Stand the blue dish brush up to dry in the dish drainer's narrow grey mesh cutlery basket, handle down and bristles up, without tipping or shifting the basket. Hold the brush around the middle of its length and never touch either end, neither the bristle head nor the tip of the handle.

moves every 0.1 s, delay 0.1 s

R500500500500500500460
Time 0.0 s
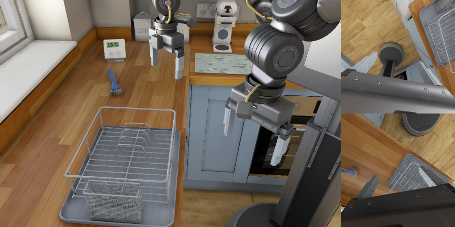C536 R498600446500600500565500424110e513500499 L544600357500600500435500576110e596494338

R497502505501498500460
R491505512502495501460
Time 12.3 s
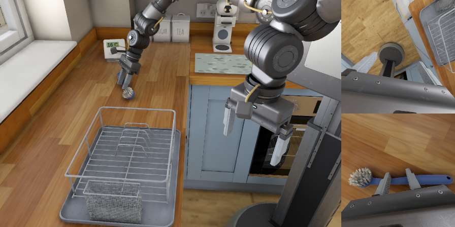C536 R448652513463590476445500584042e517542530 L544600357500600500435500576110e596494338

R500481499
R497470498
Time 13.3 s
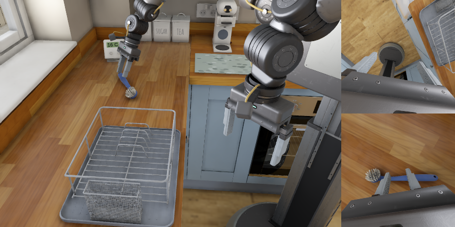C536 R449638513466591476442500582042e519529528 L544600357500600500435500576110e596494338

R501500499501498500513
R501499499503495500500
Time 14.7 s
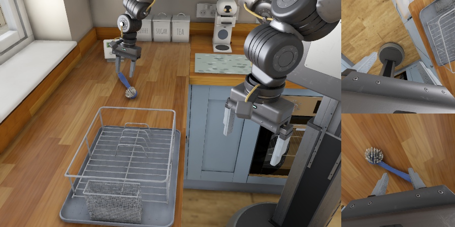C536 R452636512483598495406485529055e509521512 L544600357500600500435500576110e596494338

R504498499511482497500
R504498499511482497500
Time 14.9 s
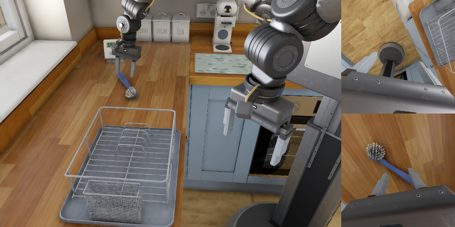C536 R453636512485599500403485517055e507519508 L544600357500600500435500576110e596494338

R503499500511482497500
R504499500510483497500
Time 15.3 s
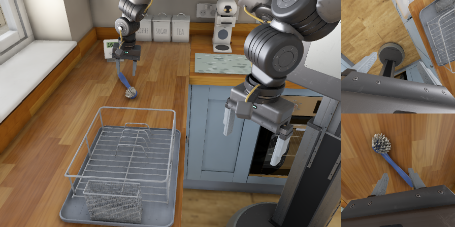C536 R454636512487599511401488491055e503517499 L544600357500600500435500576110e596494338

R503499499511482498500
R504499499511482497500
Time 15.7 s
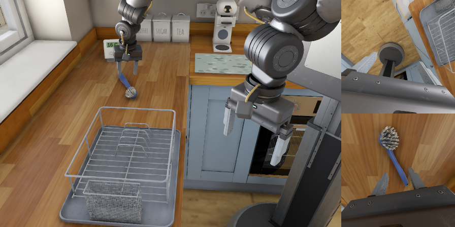C536 R455635511487597520405494470055e501516492 L544600357500600500435500576110e596494338

R503500501507487498500
R502500501506490499500
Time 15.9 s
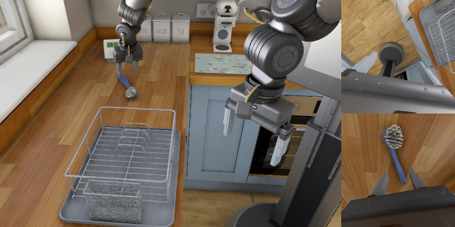C536 R456635511486596525409498458055e499515487 L544600357500600500435500576110e596494338

R502500500504493499500
hold
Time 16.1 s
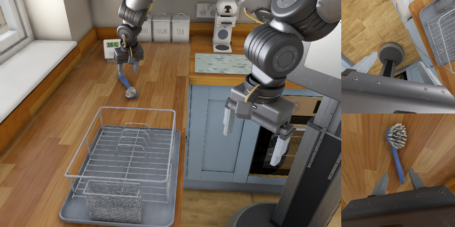C536 R456635512485595527411499454055e499515486 L544600357500600500435500576110e596494338

hold
hold
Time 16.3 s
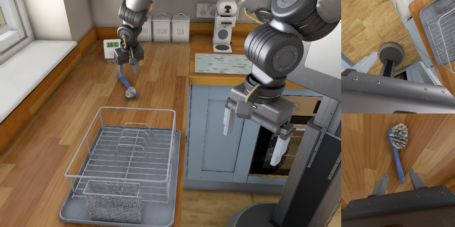C536 R456636512485595528412500453055e498515484 L544600357500600500435500576110e596494338

R499508503
R498517504
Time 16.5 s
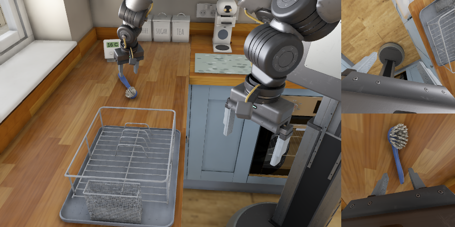C536 R456636512486595528412500453055e498515484 L544600357500600500435500576110e596494338

R498526505
R498529503
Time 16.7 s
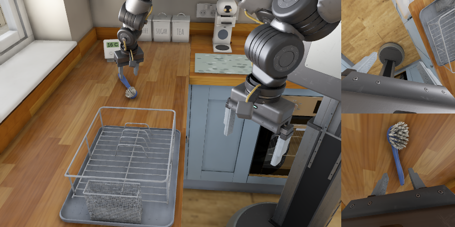C536 R456641513486595528412500453055e497520485 L544600357500600500435500576110e596494338

R499529502500501500500
R500526500
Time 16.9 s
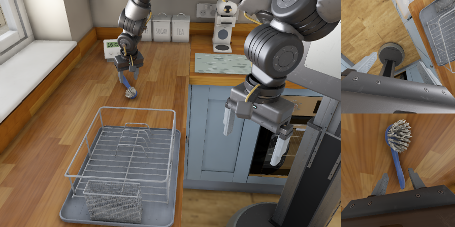C536 R455645513486595528412501453055e496522486 L544600357500600500435500576110e596494338

R501520499
R501514499
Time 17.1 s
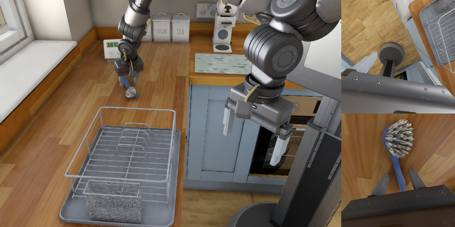C536 R455651513486595528411501454055e494529486 L544600357500600500435500576110e596494338

R500507500
R500502500
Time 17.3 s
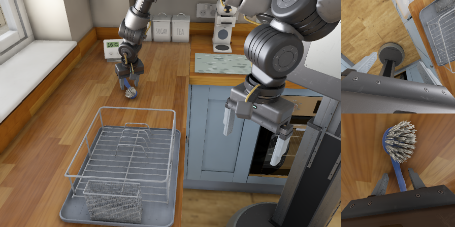C536 R456653513486595528411501454055e493530486 L544600357500600500435500576110e596494338

hold
R501500499500500500460
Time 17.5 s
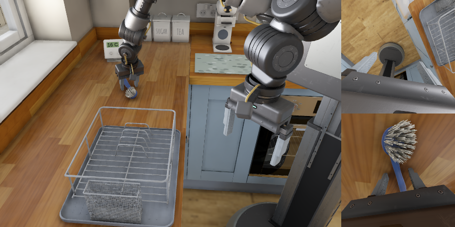C536 R456653513486595528411500454055e493530486 L544600357500600500435500576110e596494338

R500500499500500500460
R500500500500500500460
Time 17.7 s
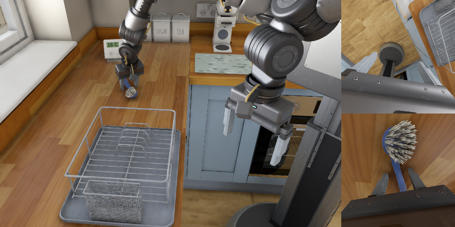C536 R456653513486595528411501454039e493531486 L544600357500600500435500576110e596494338

R500499500500500500461
hold
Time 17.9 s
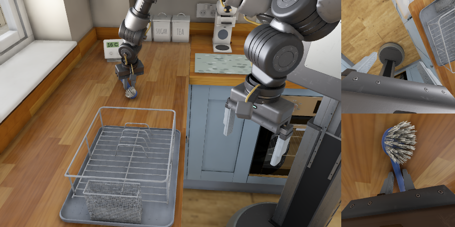C536 R455653513486595528411500454016e493530486 L544600357500600500435500576110e596494338

hold
hold
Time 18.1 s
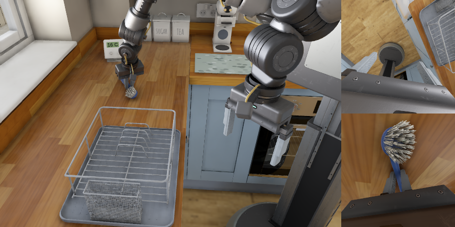C536 R456653513486595528411501454015e493530486 L544600357500600500435500576110e596494338

hold
R500489499499500501500
R500478499498500501500
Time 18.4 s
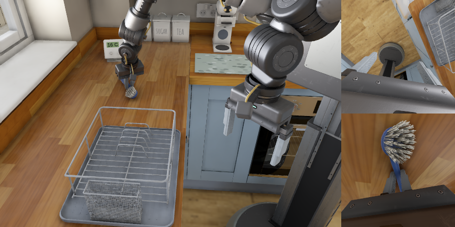C536 R456652513486595528411500454015e494530486 L544600357500600500435500576110e596494338

R500468496494501503500e513469511
R501464493490503506500e519465520
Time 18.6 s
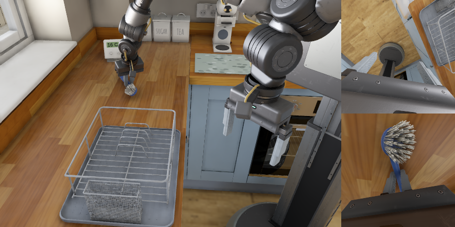C536 R455648513485595526411499454015e495527487 L544600357500600500435500576110e596494338

R501465490485504508500e525466531
R500468489482504509500
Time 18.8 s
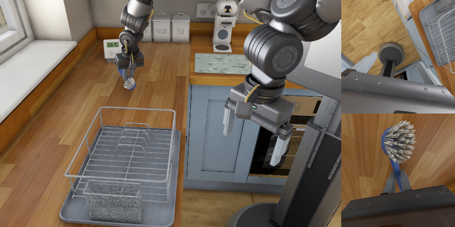C536 R455640511480596517410489457015e500517493 L544600357500600500435500576110e596494338

R499470488481504509500
R499470486481505508500
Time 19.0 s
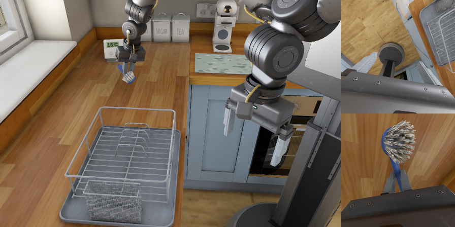C536 R455635509476597508410481460015e503514497 L544600357500600500435500576110e596494338

R500469482481505508500
R500468479480505508500
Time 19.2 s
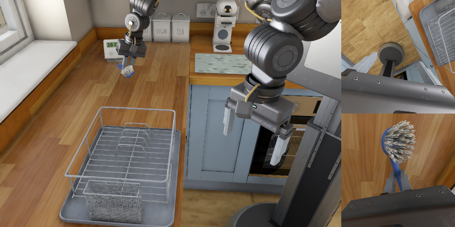C536 R455628505469595494411469468015e512509506 L544600357500600500435500576110e596494338

R501468477480504507500
R501468475480504507500
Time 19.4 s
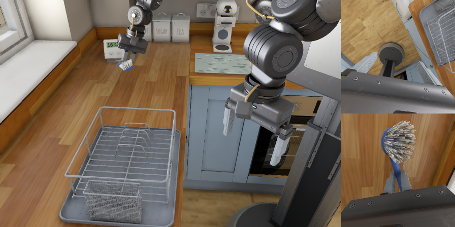C536 R455622501464592483412461475015e517506512 L544600357500600500435500576110e596494338

R501469472480505507500
R501471470480505506500
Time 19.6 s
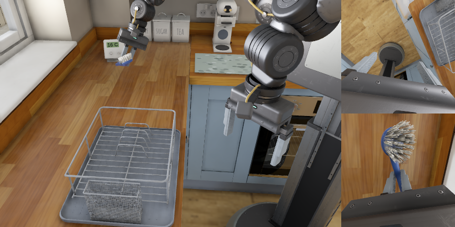C536 R455617497460588475413455481015e520505514 L544600357500600500435500576110e596494338

R501471467480504505500
R502472464479504505500
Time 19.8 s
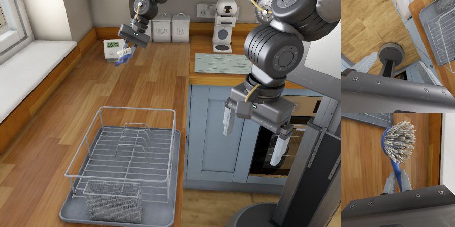C536 R455611490455581463414449493015e526504520 L544600357500600500435500576110e596494338

R503473462479504505500
R502474461479505505500e511506514
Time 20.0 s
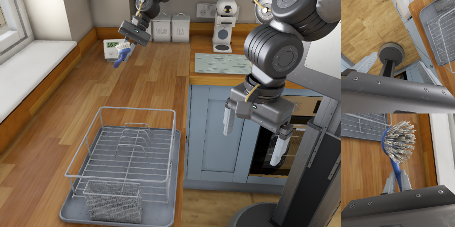C536 R456607485452576456415447500015e528504521 L544600357500600500435500576110e596494338

R502475459480505504500
R502477457480505503500
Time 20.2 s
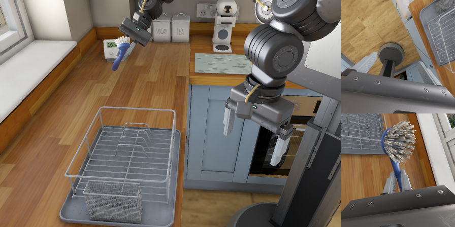C536 R456602477448568448417445510015e530505525 L544600357500600500435500576110e596494338

R503477453479504502500
R503479452479505502500
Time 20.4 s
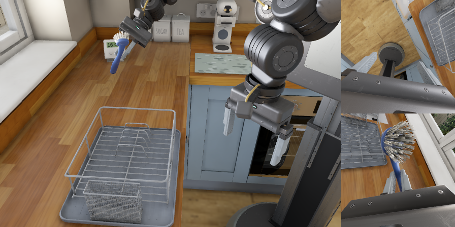C536 R456597467445557439419446522015e531509528 L544600357500600500435500576110e596494338

R503479449478505501500
R502481448479506500500
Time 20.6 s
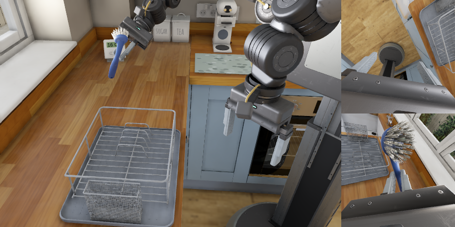C536 R457594460443550435420448530015e531511529 L544600357500600500435500576110e596494338

R502482445479506499500
R502483442480506499500
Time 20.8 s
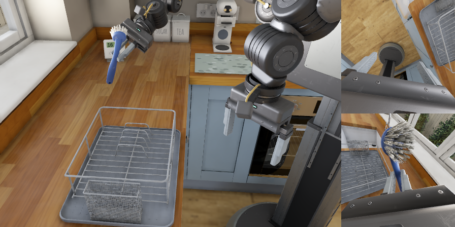C536 R457589447440539430422454542015e528519531 L544600357500600500435500576110e596494338

R503485440480506498500
R502485439481507497500
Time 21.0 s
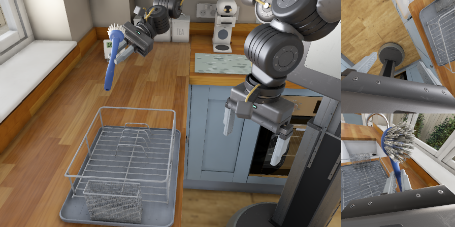C536 R457586435437530428423461551015e523528532 L544600357500600500435500576110e596494338

R502488439482508495500
R501489439483509494500
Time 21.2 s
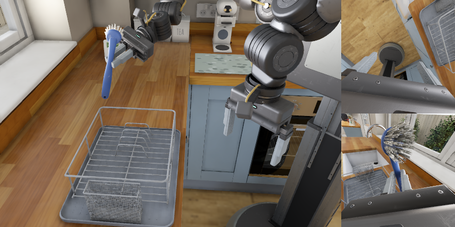C536 R457584427435524428425468557015e521534532 L544600357500600500435500576110e596494338

R501491440485509493500
R500492439486510493500
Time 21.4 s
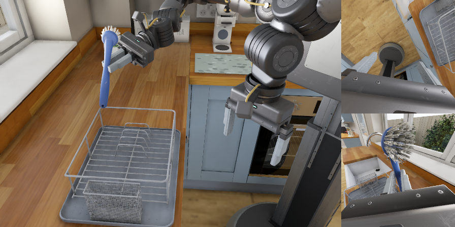C536 R457582413431519430428480567015e514565526 L544600357500600500435500576110e596494338

R500493438488510493500e472588428
R500495437490511492500
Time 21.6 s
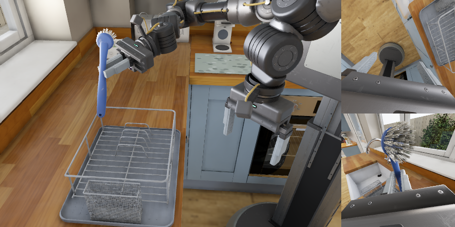C536 R457581402427516434432489573015e508583513 L544600358500600500435500576110e596494338

R500496437491512491500
R500498438493513491500
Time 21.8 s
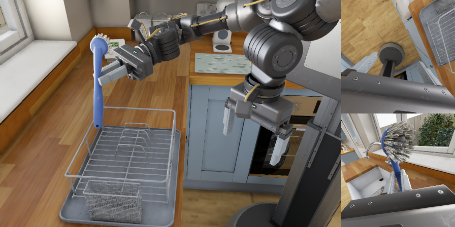C536 R457580389423517439438498578015e503593497 L544600357500600500435500576110e596494338

R499501440494514490500
R499504441496515490500
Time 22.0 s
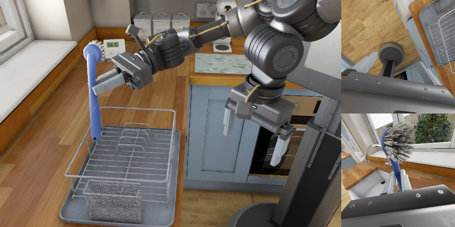C536 R456580378419519445445505583015e501599479 L544600357500600500435500576110e596494338

R499508447498515490500
R498510456500513492500
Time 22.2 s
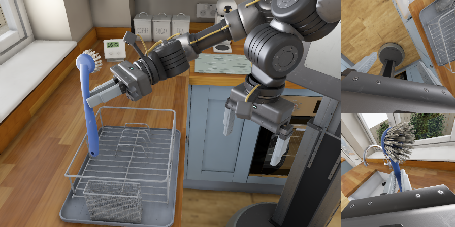C536 R456581367415524453454510588015e496594465 L544600357500600500435500576110e596494338

R499514469501511494500
R499515481501508495500
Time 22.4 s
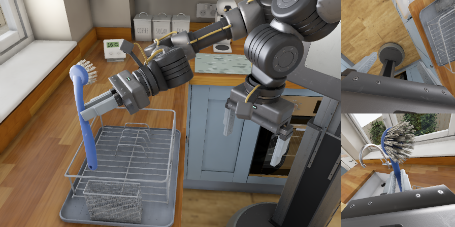C536 R456584360413528460461511592015e495591456 L544600357500600500435500576110e596494338

R500511492501505497500
R500506498
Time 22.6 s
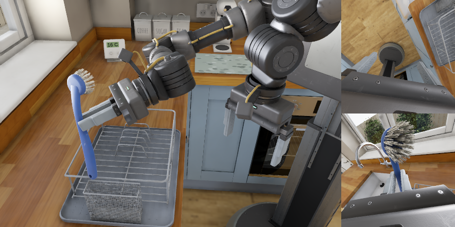C536 R455586358412531464465512593015e495590452 L544600357500600500435500576110e596494338

hold
hold
